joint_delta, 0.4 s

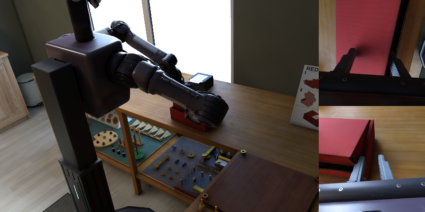R joints 33 65 -81 110 13 -35 71, 513 -222 872, 77 15 -61, 19 -98 0, 26. L joints 93 -2 -125 77 -44 -8 82, 538 -77 888, 33 -16 -93, -94 -4 -33, 66. Torso joints 799. Base. Camera -564 -1009 1723, 60 63 -49, 67 -73 -12

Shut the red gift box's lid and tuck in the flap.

R500497499498500499498501 L506514515543485491521503 B500500500
